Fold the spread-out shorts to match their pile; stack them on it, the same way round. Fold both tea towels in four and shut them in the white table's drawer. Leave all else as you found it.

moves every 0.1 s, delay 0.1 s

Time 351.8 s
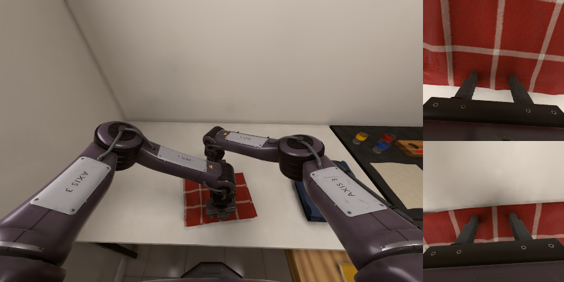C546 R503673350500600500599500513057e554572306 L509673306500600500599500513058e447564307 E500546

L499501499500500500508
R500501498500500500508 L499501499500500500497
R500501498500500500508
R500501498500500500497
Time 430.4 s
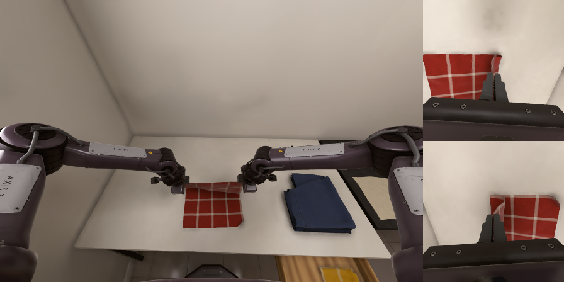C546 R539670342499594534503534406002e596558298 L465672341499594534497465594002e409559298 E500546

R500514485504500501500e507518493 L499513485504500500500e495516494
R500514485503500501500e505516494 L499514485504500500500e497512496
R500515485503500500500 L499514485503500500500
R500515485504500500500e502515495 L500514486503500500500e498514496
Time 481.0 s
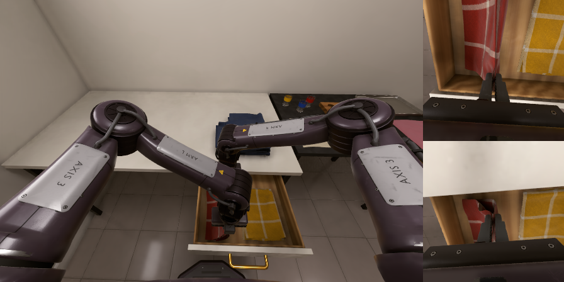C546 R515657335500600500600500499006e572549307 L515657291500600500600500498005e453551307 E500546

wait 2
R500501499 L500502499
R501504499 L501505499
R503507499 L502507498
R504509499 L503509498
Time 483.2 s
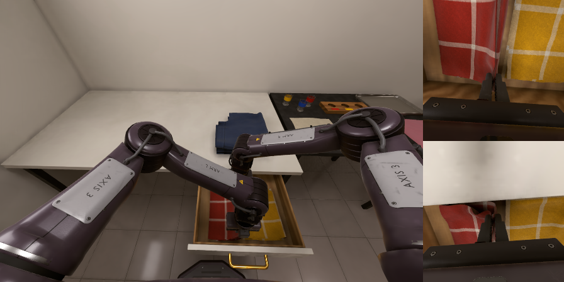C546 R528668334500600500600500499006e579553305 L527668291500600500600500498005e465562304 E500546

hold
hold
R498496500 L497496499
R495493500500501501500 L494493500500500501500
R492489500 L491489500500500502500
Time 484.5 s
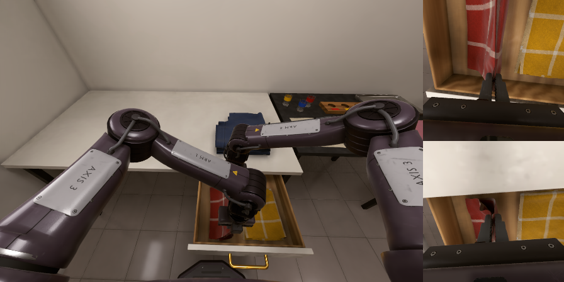C546 R518656335492600500600508499006e580548305 L518656291493600500600507499005e459555306 E500546

R486488499500500503500 L486488499500500504500e497485501
R485488500500500503500e496496501 L485488499500500504500e501479499
R485489500501500503500e495496501 L485489499500500504500e501475499
R484489500501500504500e497497501 L484490499500500504500e500477498
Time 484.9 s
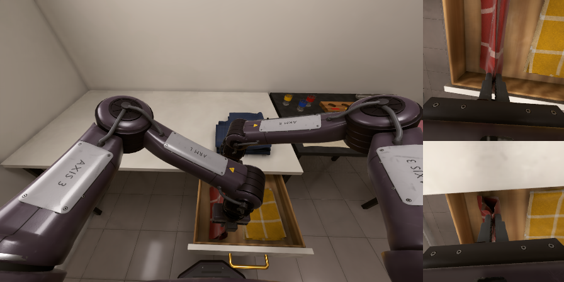C546 R512651335488599500599512499006e579546305 L511651291487599501599513499005e458548306 E500546

R484491499500500504500 L484491499500500504500e497484499
R484491500500500504500 L484491500500500504500e496488499
R483492500500500505500 L483492499500500504500e498486498
R482492500500500505500 L482492499500500505500e502483496
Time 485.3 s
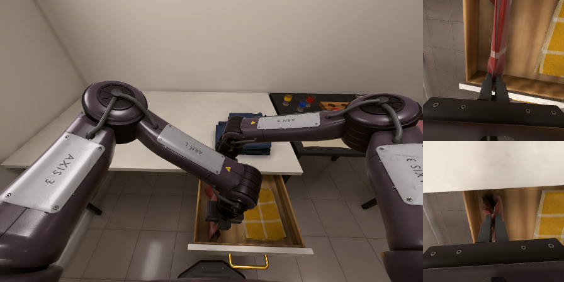C546 R505647335482598500598518499006e578545306 L505647292482598501598518499005e457540306 E500546

R482493500501500505500 L482492499500500506500e501486497
R482494499501500505500 L482494499500500506500e498493499
R482496499500500506500 L482497499499500505500e496497500
R482498500500500506500 L482499500500500505500
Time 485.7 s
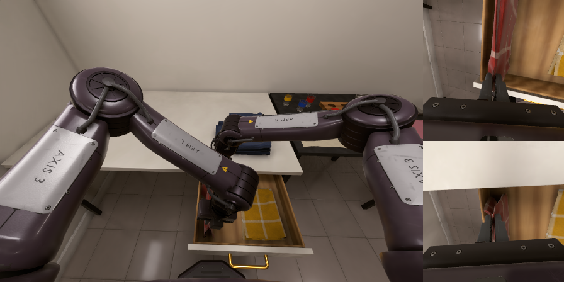C546 R497645335474597500597526499006e577546306 L497645291474597501597526499005e457535305 E500546

R482500500500500506500 L482500500500500506500
R486502500501500504500 L485502499500500505500
R490502500501500503500 L490502499500500504500
R494500499 L494501499
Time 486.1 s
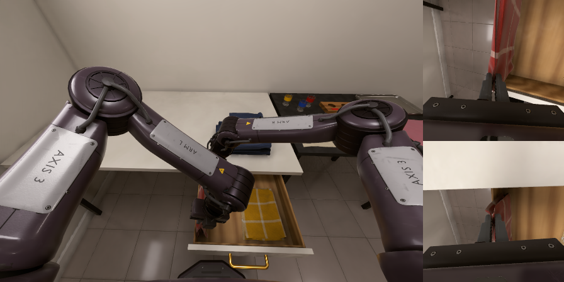C546 R491645335467594501594533499006e576549306 L490645292467594500594533499005e457534304 E500546

R498500499500501501500
hold
hold
hold
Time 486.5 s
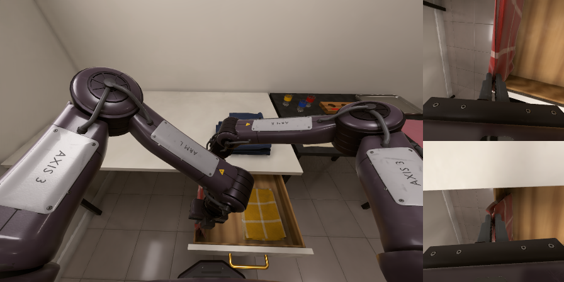C546 R490646335466594501594534498006e576550306 L489645292466594500594534499005e457535305 E500546

hold
hold
hold
hold
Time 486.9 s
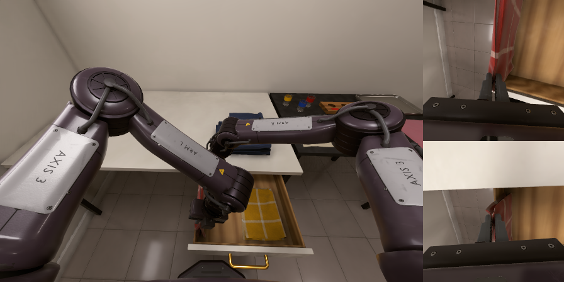C546 R490646335466594501594534498006e576550306 L489645292466594500594534499005e457535305 E500546

hold
hold
hold
hold
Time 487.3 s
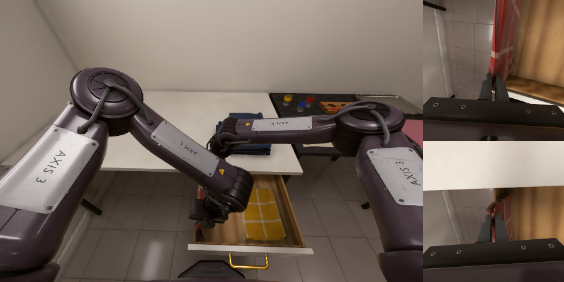C546 R490646335466594501594534498006e576550306 L489645292466594500594534499005e457535305 E500546

hold
hold
hold
hold
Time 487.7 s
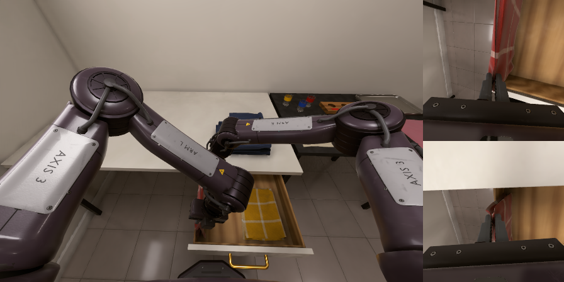C546 R490646335466594501594534498006e576550306 L489645292466594500594534499005e457535305 E500546

R497499499 L497499498e500496499
R494500499500500501500 L494500499500500501500e502494498
R492501499500500502500 L492502499500500502500e502497499
R492503500501500503500 L493503499500500503500
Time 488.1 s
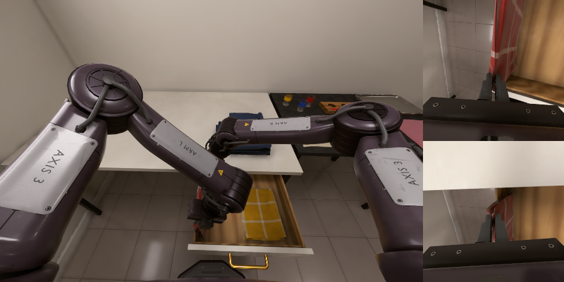C546 R488646335465594500594535498006e575550307 L488646292465594500594535499005e457533304 E500546

R495505500 L495505499
R499507499500500501500 L499507499
R501507499 L502507498
R503505499 L503506498
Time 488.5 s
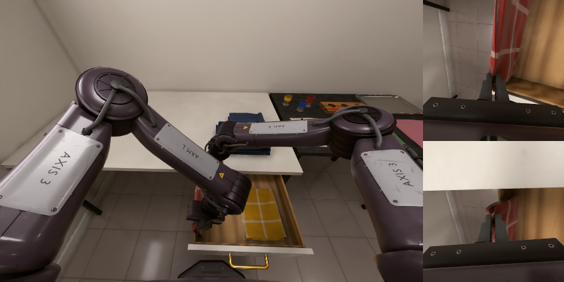C546 R487649335463593501593537498006e575552307 L486648292463593500593537499005e459535304 E500546

R507503499500500499500 L506504499500500499500
R509503499 L508503499
R509503499501500499500 L509503498500500499500
R509503499501500498500 L509503498500500498500
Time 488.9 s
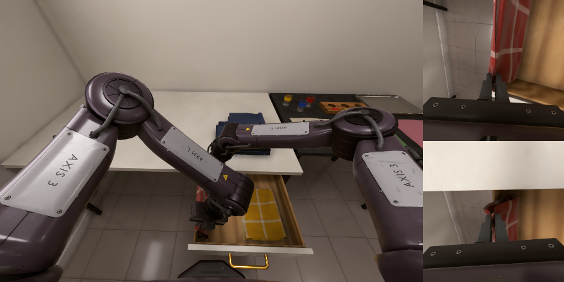C546 R490650335464593500593536498006e576553306 L489651292464593500593536499005e461537304 E500546

R509502499500500498500 L509502499500500498500
R509502499500500498500 L508502499500500498500
R509502499500500498500 L509502499500500498500
R508502499500500498500 L509502499500500497500
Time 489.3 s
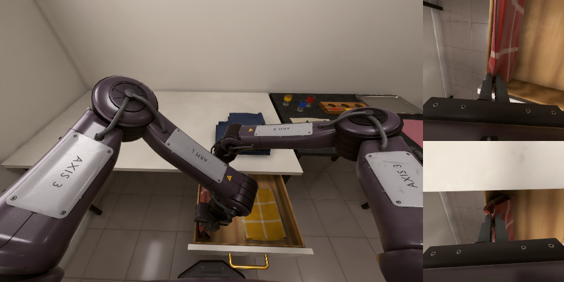C546 R494652335466594501594534499006e578553306 L493652292466594500594534499005e462538304 E500546

R507502499500500498500 L507502498
R505501500500500498500 L504501498
L502500499500500499500
hold
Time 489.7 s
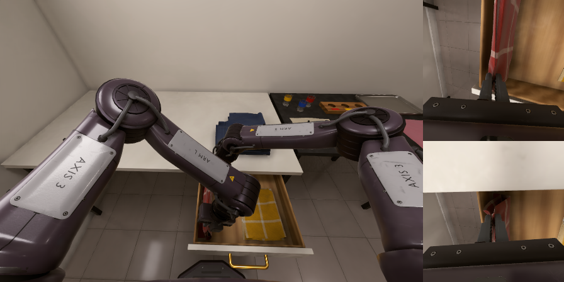C546 R497653335469595500595531499006e578552306 L496653292469595500595531499005e463539304 E500546

hold
hold
hold
R502501499 L501501499
R505503499500500499500 L504503499500500499500
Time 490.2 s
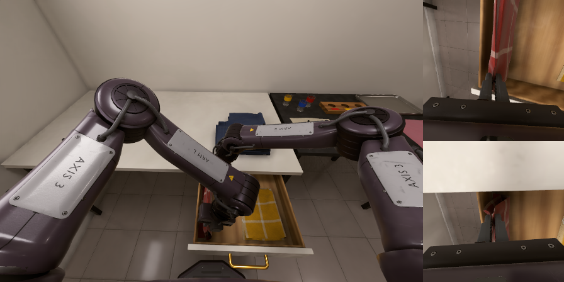C546 R497653335469595500595531499006e578552306 L496653292469595500595531499005e463539304 E500546

R508505499500500498500 L508505498
R510506499 L510506498500500498500
R510507499501500498500 L510507498500500498500
R510507499501500498500 L510507499500500498500
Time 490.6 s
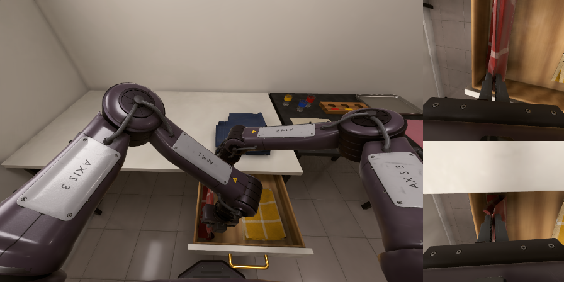C546 R501655335471596500596529499006e580553305 L500655291471596500596529499005e465541304 E500546

R510507499500500498500 L510508499500500498500
R510507499500500498500 L509508499500500498500e502512501
R509508499500500497500 L509508498500500498500e501513501
R509508499e497501501 L509508499500500497500e500514500
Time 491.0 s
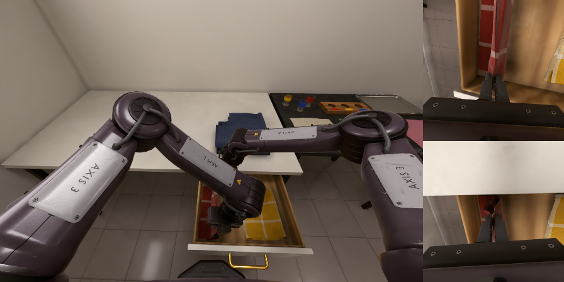C546 R505659335474597501597526499006e581554305 L504659292474597500597526499005e467545304 E500546

R509508499500500498500 L509508498500500497500
R509507499500500497500 L509508499501500497500
R509509498 L509509498500500498500
R509509499500500498500 L509508499500500498500e501514501
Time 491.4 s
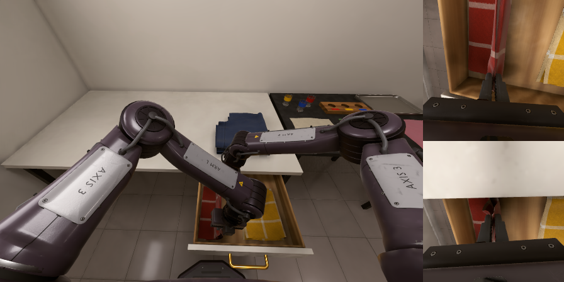C546 R510663335478598500598522499006e580554305 L509663291478598500598522499005e468549304 E500546

R509509499500500497500 L509508499500500497500e497515501
R508508499 L508509499e498515499
R508508499501500498500 L508509499500500498500e501513499
R509509499501500498500 L508509498500500498500e500512499
